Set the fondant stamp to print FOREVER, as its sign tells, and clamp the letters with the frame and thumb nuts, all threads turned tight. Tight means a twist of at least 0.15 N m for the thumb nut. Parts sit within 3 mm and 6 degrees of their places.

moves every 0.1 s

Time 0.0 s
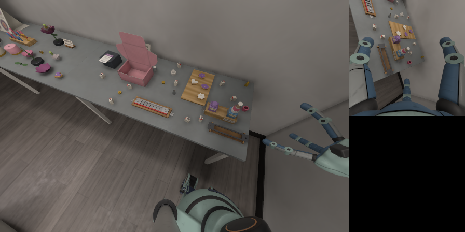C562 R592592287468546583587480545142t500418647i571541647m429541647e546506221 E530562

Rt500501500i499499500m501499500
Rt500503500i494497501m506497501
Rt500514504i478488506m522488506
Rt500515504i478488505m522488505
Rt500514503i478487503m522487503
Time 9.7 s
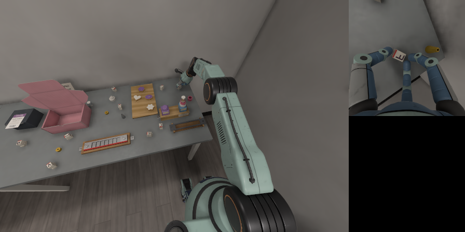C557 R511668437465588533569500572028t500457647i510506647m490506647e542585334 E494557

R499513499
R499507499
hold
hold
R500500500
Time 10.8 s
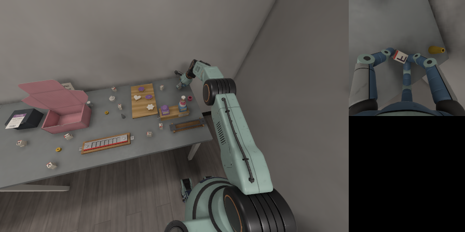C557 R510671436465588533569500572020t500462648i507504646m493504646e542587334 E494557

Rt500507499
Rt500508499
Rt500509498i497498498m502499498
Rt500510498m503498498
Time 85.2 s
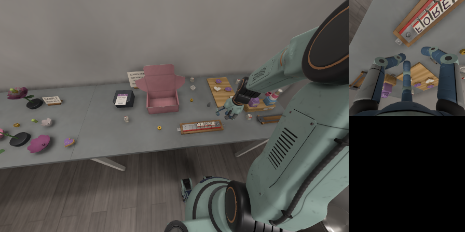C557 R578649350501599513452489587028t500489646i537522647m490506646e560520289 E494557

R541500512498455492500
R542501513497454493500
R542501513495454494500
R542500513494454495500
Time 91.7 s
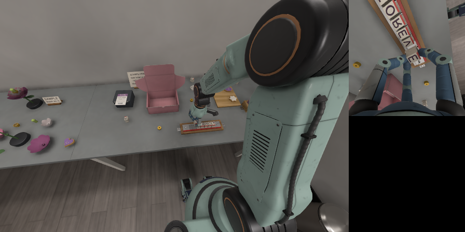C557 R530657345500600501421501438018t500494646i531518648m493505647e542524294 E494557

R499503501498501500500
R498507501496502499500
R499511500
R500513500
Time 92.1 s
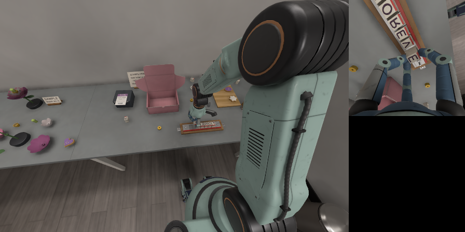C557 R530660345501600497420499440018t500494646i531518648m493505647e541526297 E494557

R500513500
R500512500
R500507500
hold
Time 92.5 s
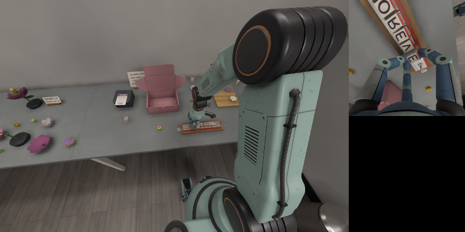C557 R530664345501600497420499440018t500494646i531518648m493505647e540529300 E494557

hold
R500500500
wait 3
R500501500
R500502500
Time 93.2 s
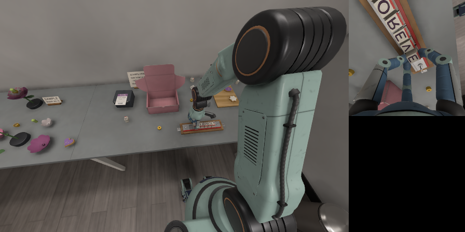C557 R530665345501600497420499440018t500494646i531518648m493505647e540529301 E494557

R500504500
R500505500
R500506500
R500505500
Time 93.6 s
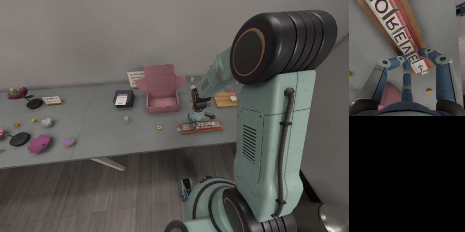C557 R530667345501600497420499440018t500494646i531518648m493505647e540530302 E494557

R500503500
hold
hold
Rt500497500i505503500m497501500
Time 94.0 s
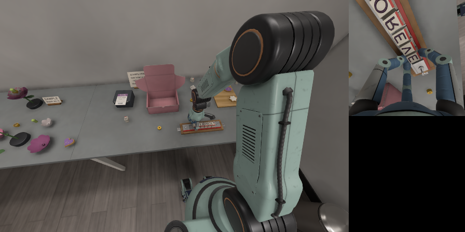C557 R530668345501600497420499440018t500494646i531518648m492505647e540530302 E494557

hold
Rt500497500i505503500
Rt500497500i504502500
Ri502501499
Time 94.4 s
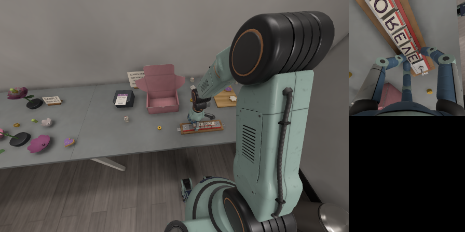C557 R530668345501600497420499440027t500490646i537522648m490506647e540530302 E494557

hold
Ri501500499
hold
Rt500499500
Ri500500499
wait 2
R500484500
R497468501
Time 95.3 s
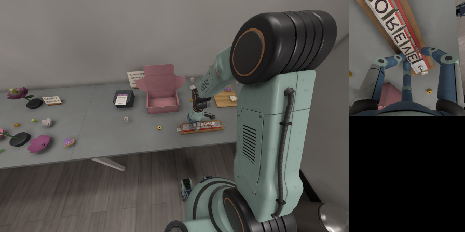C557 R530665344501600497420499440028t500488646i537522646m490506647e540529300 E494557

R482461502503499501500
R466466503506499502500
R453476505508499504500
R447487506510499505500
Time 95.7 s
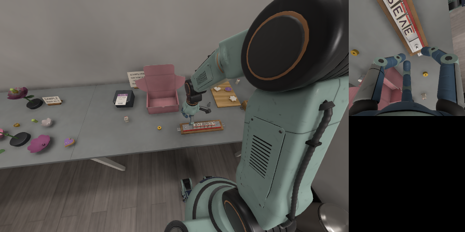C557 R516651346498600505421502439028t500488646i537522646m490506647e538522290 E494557

R444494506511498506500
R443498506510498507500
R443500506508498507500
R443501506506498506500
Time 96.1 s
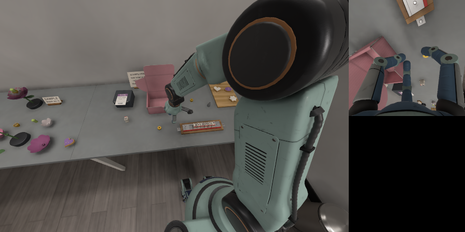C557 R491649349489597520422504437028t500488646i537522646m490506647e530522288 E494557

R443501507504498505500
R443501507501498504500
R443501507498498502500
R443500508496498500500
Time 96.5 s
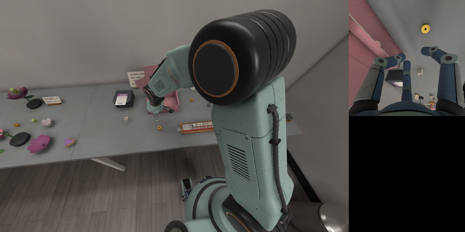C557 R466649352484596521424501435028t500488646i537522646m490506647e519529292 E494557

R442500508494498497500
R442501508493498495500
R442502508492498494500
R443502508492498494500
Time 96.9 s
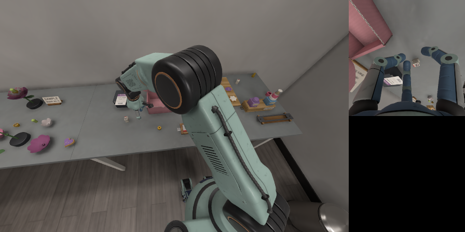C557 R440649354491599509426500432028t500488646i537522646m490506647e502544298 E494557

R449504508494499495500
R455506508496499496500
R461509506497499496500
R470516505498500498500
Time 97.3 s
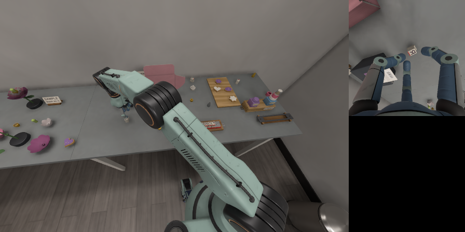C557 R420652357499600501428500431028t500488646i537522646m490506647e486570302 E494557

R480518504499500499500
R491510503
hold
hold
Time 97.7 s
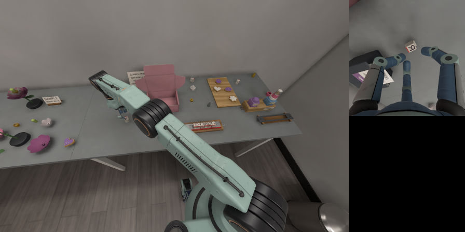C557 R415657357501600500428500431028t500488646i537522646m490506647e482585303 E494557

hold
hold
hold
hold
R499512501500501500500
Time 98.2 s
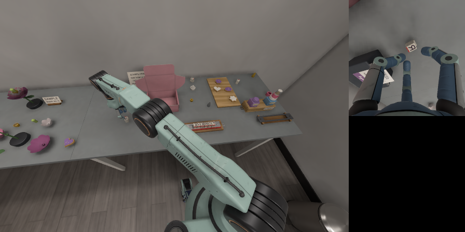C557 R415657357500600500428500431028t500488646i537522646m490506647e482585303 E494557

R498523502500502500500
R498526502
R499521501
R501518499
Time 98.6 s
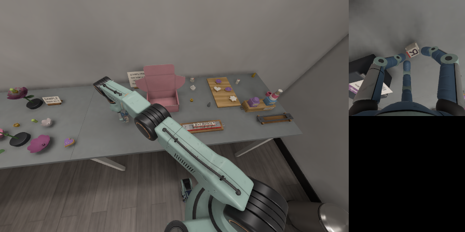C557 R414667358500600500427500432028t500488646i537522646m490506647e481593304 E494557

R501514498
R500507499
hold
hold
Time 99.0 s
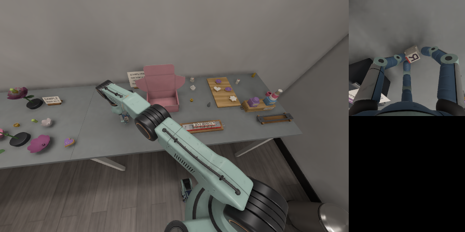C557 R414670357500600500426500432028t500488646i537522646m490506647e481593304 E494557

R500500500t500504500i496498500m504498499
Ri498498501
Rt500504500i498498501
Rt500503499i497498501m503498499
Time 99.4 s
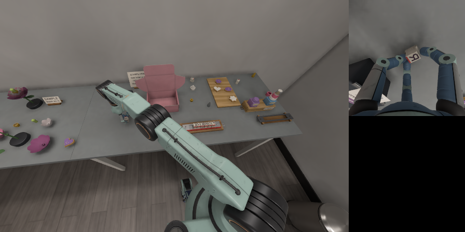C557 R414671357500600500426500432022t500492646i535520647m493504646e481593304 E494557

Ri496498500
Ri496498500
Ri496498500m501499499
Ri496498500
Ri496498500
Ri496498500
hold
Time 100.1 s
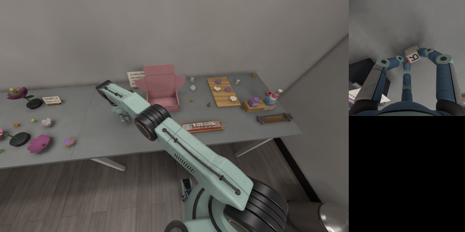C557 R414670357500600500426500432018t500492646i531518648m493504646e481593304 E494557

hold
R501482500500501501500t500502499i496498499
R504465499501503501500t500503499
R514463497502511502500
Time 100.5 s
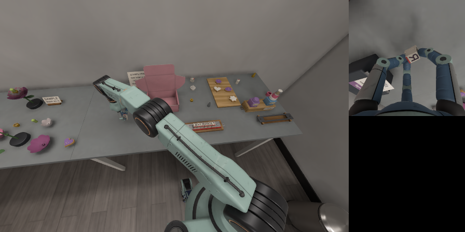C557 R416661357499600501424500435018t500493646i530518648m493504646e482584303 E494557

R524470495502519503500t500504499
R530473493502523504500
R538480491502532505500t500504499
R547486489502542507500
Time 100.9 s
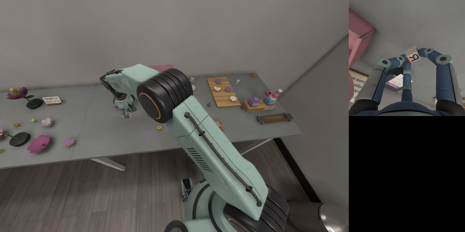C557 R428651355494600506406496466018t500494646i531518648m493505646e494555300 E494557

R553492488501546508500
R554496487500548509500
R554499487499548509500
R553501487498548508500
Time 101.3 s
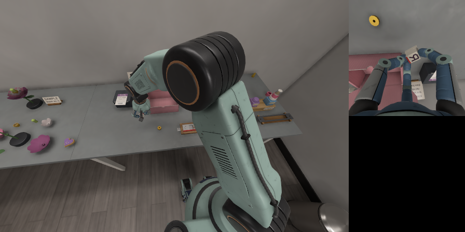C557 R454649350486598515413481545018t500494647i531518648m493505646e510535294 E494557

R553501488496548507500
R554501488495548507500
R554500489494548506500
R552500489493548504500
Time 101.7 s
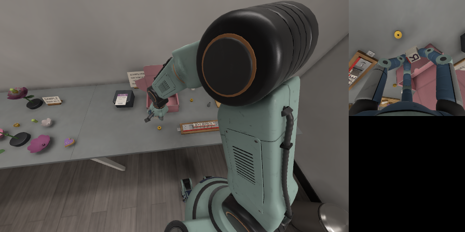C557 R478649345488598517468480592018t500494647i531518648m493505646e523525289 E494557

R552500489492548503500
R553500489491549503500
R552501490491549502500
R552502490491548500500
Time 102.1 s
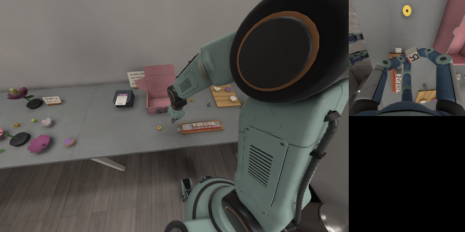C557 R501649341494599511540493591018t500494647i531518648m493505646e532520286 E494557

R554505490492544499500
R556509489492540499500
R544516491495527499500
R529522494497513499500
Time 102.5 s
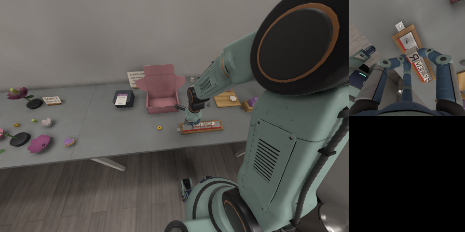C557 R522655336497600503579500561018t500494647i531518648m493505646e539520287 E494557

R514522497
R504520500
R500517500500500499500
R500514500
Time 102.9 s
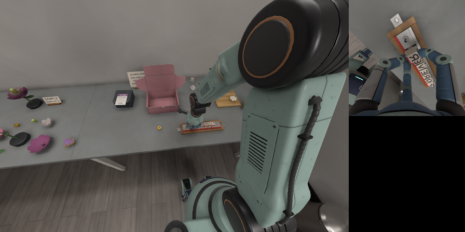C557 R525663336498600502580500559018t500494647i531518648m493505646e539524294 E494557

R500509500
hold
hold
hold
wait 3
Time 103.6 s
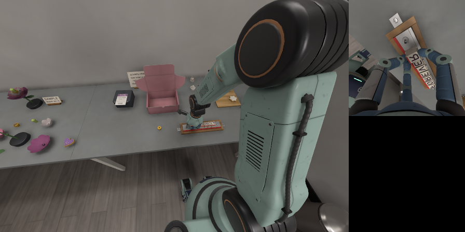C557 R525665336498600502580500559018t500494647i531518648m493505646e539525295 E494557

R502500500498500500500
R503501501496500500500
R502503501497501501500
R500504501
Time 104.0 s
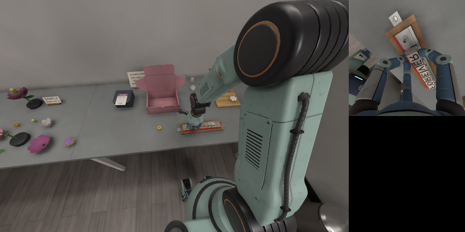C557 R525665336498600498581503559018t500494647i531518648m493505646e539526297 E494557

R500506499499500500500
R500506499
hold
hold
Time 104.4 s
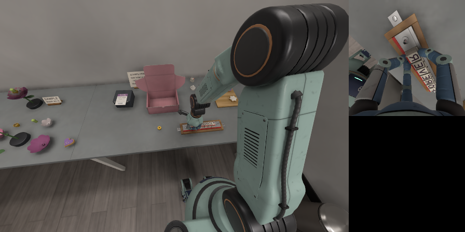C557 R525667336498600497581503559018t500494647i531518648m493505646e539527299 E494557

R500500500
hold
hold
Rt500497499i505503500m497501500
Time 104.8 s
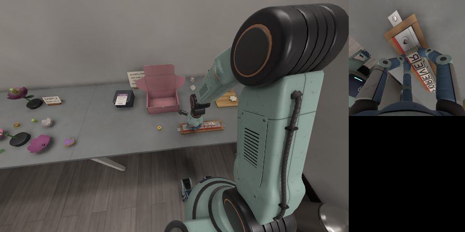C557 R525667336498600497581503559018t500494647i531519648m493505646e539528299 E494557

Rt500497500
Rt500497500i505503501
Rt500497501i504502500
Ri502501499
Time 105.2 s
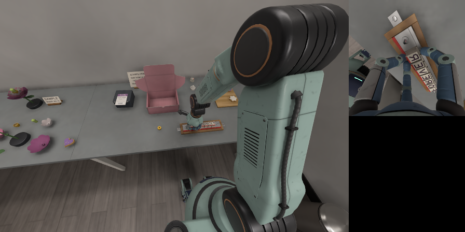C557 R525667336498600497581503559026t500490647i536522649m490506646e539528299 E494557

Ri502501499
Rt500499500i501500499
hold
Ri500499499
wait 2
R501483500t500480500i490494500m483510501
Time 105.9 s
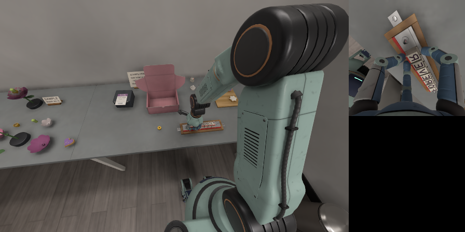C557 R525666336498600497581503559029t500488647i537521647m489506646e539527299 E494557

R504466501501500500500t500470500i500501500m473515501
R518461502502498500500t500468500i507504500m470517500
R535465505504495500500t500479499
R548474508506492500500i507504500m490506499
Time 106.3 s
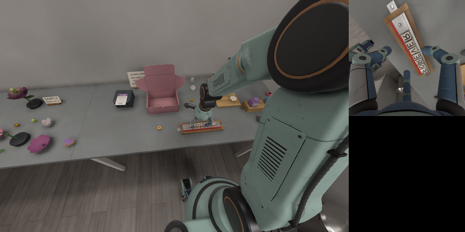C557 R536650338497600503577500563078t500453647i541523647m459524647e545519286 E494557

R555486509507489499500
R558494510508487497500
R559498510508486496500
R558499510507487494500
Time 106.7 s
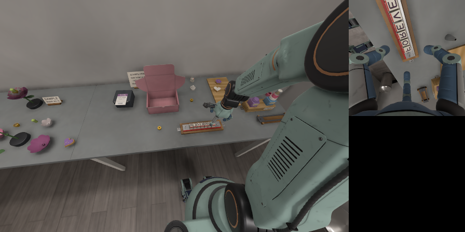C557 R562648343499599514563490577083t500450646i543525647m457525647e553516282 E494557

R558500510507487493500
R558501510506486492500
R558501510504487492500
R559501511501487492500
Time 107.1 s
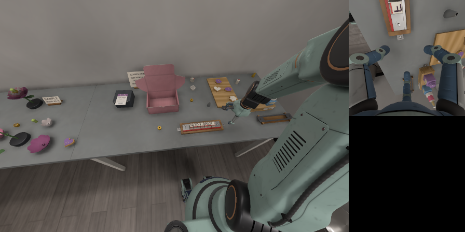C557 R588647348506597522545478587083t500450646i543525647m457525647e561518284 E494557

R559501511499487493500
R558501511497487494500
R558501511496487495500
R560501512494486496500
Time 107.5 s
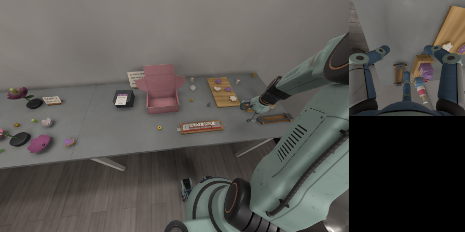C557 R614647353509598519524480595083t500450646i543525647m457525647e572523289 E494557

R560501511493486498500
R558500511493487499500
R559500511492487500500
R560503512492487502500
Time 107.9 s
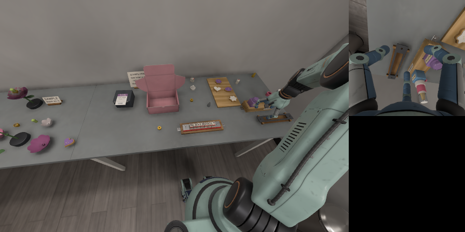C557 R640648357506599508504491600083t500450646i543525647m457525647e587534297 E494557

R558506511493487502500
R558512511495489502500
R553518510496492503500
R538525507497495502500
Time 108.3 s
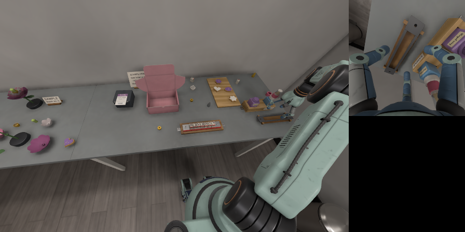C557 R663654361499600500489500599083t500450646i543525647m457525647e604555304 E494557

R520527505
R508517503
hold
hold
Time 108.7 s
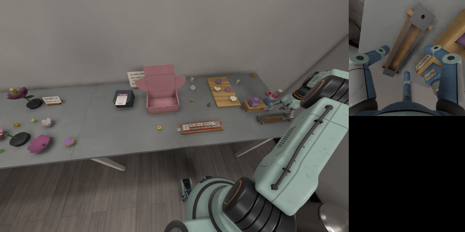C557 R667660362500600500488500599083t500450646i543525647m457525647e609564306 E494557

hold
hold
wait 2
R500512501
R501523502
